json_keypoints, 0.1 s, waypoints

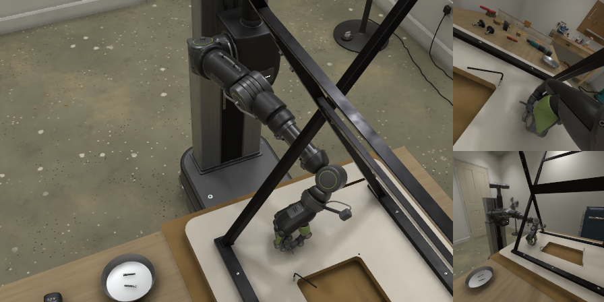R 647 -164 40, 27 -6 -96, -17 -99 1, 0, tips 19 43 95, 22 59 96, 6 51 61, -12 47 56, -25 44 51. Camera 1248 -621 1218, -61 28 -74, 40 92 1
{"arm": {"points": [615.0, -157.5, 155.8, 648.8, -154.5, 40.3, 645.4, -174.2, 40.5], "thumb": [19.1, 42.9, 94.9], "index": [21.9, 59.2, 96.2], "middle": [6.5, 50.7, 61.1], "ring": [-11.6, 46.6, 55.9], "little": [-25.1, 44.4, 51.4]}}

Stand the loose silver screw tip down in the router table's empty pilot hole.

{"arm": {"points": [619.3, -157.8, 161.3, 649.6, -153.5, 44.8, 648.6, -173.5, 45.6], "thumb": [19.3, 44.6, 94.3], "index": [22.8, 54.6, 93.1], "middle": [6.5, 50.9, 61.1], "ring": [-11.7, 46.6, 55.5], "little": [-25.0, 44.5, 51.4]}}
